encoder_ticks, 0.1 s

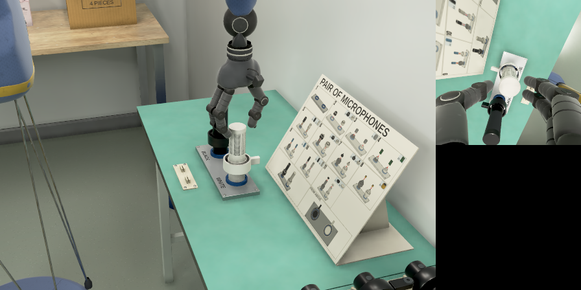R joints 108 53 -122 121 -69 0 -33, 627 -321 978, 0 1 -100, -99 -15 0, 60, tips 0 -42 177, 15 40 178, -15 40 178. Torso joints 796. Base. Camera 138 -1417 1576, 32 82 -48, 93 -37 0
3272,2651,656,3429,1264,2043,1668,60,0,-42,177,15,40,178,-15,40,178,796,0,0,2048

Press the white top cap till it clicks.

3315,2667,682,3469,1218,2085,1695,60,0,-42,177,15,41,178,-15,41,178,796,0,0,2048
